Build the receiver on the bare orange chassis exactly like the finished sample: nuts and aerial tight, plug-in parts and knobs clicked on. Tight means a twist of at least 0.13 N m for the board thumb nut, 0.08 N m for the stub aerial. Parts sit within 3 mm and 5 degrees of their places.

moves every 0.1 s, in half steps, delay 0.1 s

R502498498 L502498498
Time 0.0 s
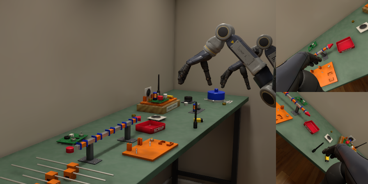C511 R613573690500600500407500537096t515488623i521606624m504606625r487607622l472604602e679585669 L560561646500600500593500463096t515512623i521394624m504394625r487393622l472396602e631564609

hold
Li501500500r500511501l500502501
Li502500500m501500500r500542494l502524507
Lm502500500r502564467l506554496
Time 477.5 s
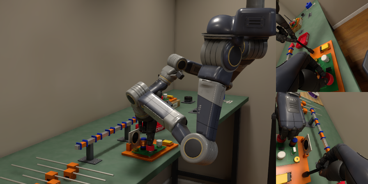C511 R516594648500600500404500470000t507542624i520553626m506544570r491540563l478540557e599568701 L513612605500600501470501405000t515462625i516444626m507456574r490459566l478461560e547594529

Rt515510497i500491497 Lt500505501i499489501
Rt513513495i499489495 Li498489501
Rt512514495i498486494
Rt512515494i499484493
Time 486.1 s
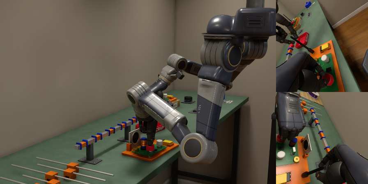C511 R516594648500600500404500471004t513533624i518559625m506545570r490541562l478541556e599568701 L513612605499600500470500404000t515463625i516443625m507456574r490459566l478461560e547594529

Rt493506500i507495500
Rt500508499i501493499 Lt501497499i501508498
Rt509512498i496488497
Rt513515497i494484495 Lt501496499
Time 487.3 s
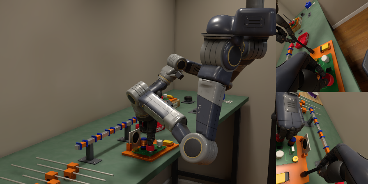C511 R516595649500600500404500471000t513544623i517551625m506545570r490541562l478541556e599567702 L513612606500600500470500405000t515464625i516444626m507456574r490459566l478461560e547594529

Lt502493498i501506497
Rt502494501i499504501
Rt502491501i499507501
Rt502490501i499508501 Li500501500
Rt501493501i501506500 Li500496502
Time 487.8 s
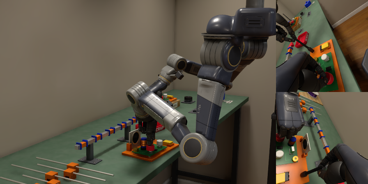C511 R515595649500600500404500471000t512538623i516555625m506545570r490541562l478541556e599567702 L512613605499600500471499404000t516461624i517448623m507456574r490459566l478461560e547593529

Rt497499500i505502500 Li499496502
Rt492504500i508498500 Lt500498500i499495502
Rt491506500i508495500
Rt497507500i504494500 Lt500499500i499493502
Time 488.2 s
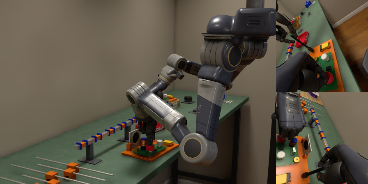C511 R516595648500600500404500471001t508535624i522558626m506545570r490541562l478541556e599568701 L512613605499600500471500404000t516460624i517448624m507456574r490459566l478461560e547593529

Rt506510499i499490498 Li499492502
Rt513514497i495485495
Rt513514496i495485494 Lt499501501i498491503
Rt514508498i496491496 Li498490503
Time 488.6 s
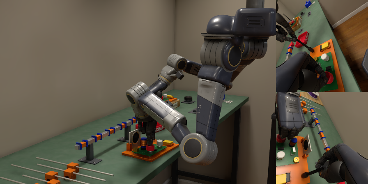C511 R516595648500600500404500471000t508542624i523551625m506545570r490541562l478541556e599568701 L512613605499600500471500404000t516460623i517448624m507456574r490459566l478461560e547593529

Rt514509497 Lt499502501i498489503
Rt514510497
Rt512512495i499489495 Lt499503501i498488503
Rt511513495i500488495 Li498487503
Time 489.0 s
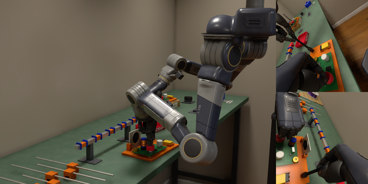C511 R515595649500600500404500471000t512542624i519552625m506545570r490541562l478541556e599568702 L513613605499600500470500404000t516461624i517447625m507456574r490459566l478461560e547593529

Rt510514494i500487494
Rt509514494 Li498486503
Ri501486494 Lt498503501
Rt508514494i502487495 Lt498504501i497485503
Rt502493501i499506501 Li497484503
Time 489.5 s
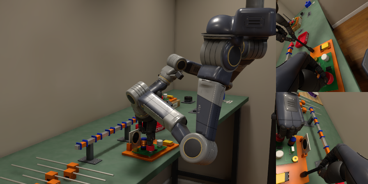C511 R516595649500600501404500471000t513543623i517551625m506545570r490541562l478541556e599568702 L513613605499600500470500404000t516461624i516447625m507456574r490459566l478461560e547593529

Rt503490501i499509501
Rt502490501i500509501 Lt498505502i498483503
Rt499494501i504505501 Li497483503
Rt494501500i507499500
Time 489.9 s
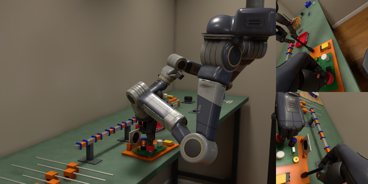C511 R516594648500600500404500471004t513533624i517559626m506545570r490541562l478541556e599568701 L513613605499600500471500404000t515460624i516444625m507456574r490459566l478461560e547594529

Rt491505500i508496500 Lt498507502
Rt494507500i506494499
Rt502509499i501492498 Lt498508501
Rt510513498i496487496 Lt498508501i498486503
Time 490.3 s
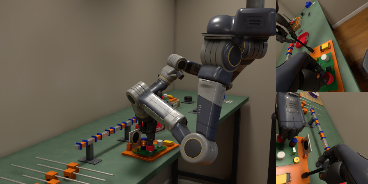C511 R516595648500600500404500471000t506539624i525553625m506545570r490541562l478541556e599568701 L513612605499600500470500404000t515461624i516442625m507456574r490459566l478461560e547594529

Rt514515496i495484494 Lt498508501
Rt515509498i496490497 Lt498508501i498486503
Ri496490496
Rt512510497i494488494 Lt498507502
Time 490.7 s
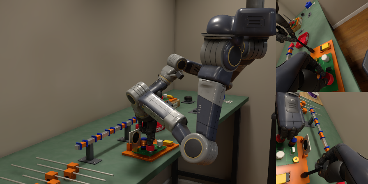C511 R516594648500600500404500471000t511542624i523551625m506545570r490541562l478541556e599568701 L513613605500600501470501404000t515463624i516444625m507456574r490459566l478461560e547594529

Rt512511496i496488494
Rt512513495
Rt512514494i498487493
Rt511514494i500487494
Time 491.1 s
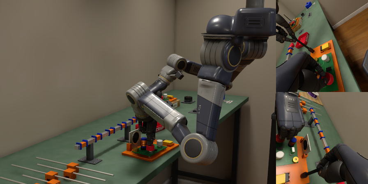C511 R515595649500600500404500471000t512543623i519551625m506545570r490541562l478541556e599568702 L513612605500600501470501404000t515462624i516444625m507456574r490459566l478461560e547594529

Ri500486494
Ri498486494
Rt503492502i497506501 Li497484503
Rt504489502i497509501
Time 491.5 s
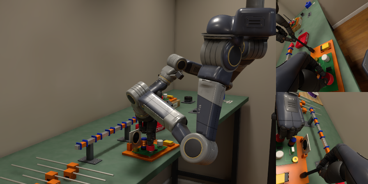C511 R516595649500600500404500471000t512543623i519550625m506545570r490541562l478541556e599568702 L513612605500600500470500405000t515462624i516444625m507456574r490459566l478461560e547594529

Rt503489501i496509500
Rt501493501i501506500
Rt497498500i506501500 Lt498508502
Rt493504500i509497500
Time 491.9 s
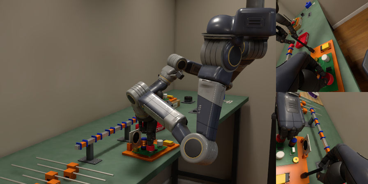C511 R516594648500600500404500471004t511533624i519559625m506545570r490541562l478541556e599568701 L513612605500600501470501404000t515462624i516444625m507456574r490459566l478461560e547594529

Rt492506500i507495500
Rt498508500i502493500
Rt507511499i497489498 Li497484503
Rt514515497i495485495
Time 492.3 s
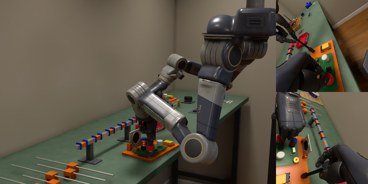C511 R516595648500600500404500471000t507541624i524552625m506545570r490541562l478541556e599568701 L513612605500600501470501404000t515462624i516444626m507456574r490459566l478461560e547594529

Rt516509498i496490496 Lt498509501
hold
Rt512509497i497491496
Rt511510496 Li497481503
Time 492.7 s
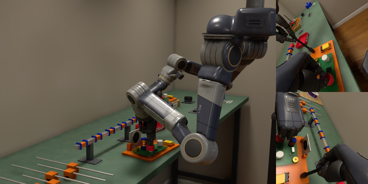C511 R516595649500600500404500471000t513542624i521550625m506545570r490541562l478541556e599568702 L513612606500600501470501405000t515464624i516446626m507456574r490459566l478461560e547594529

Rt510511495i499490495 Lt498506502
Rt509512495i499489495
Rt509513494i500488494 Li497479503
Rt508514494
Lt499506501i497479502
Rt505513494i501487494
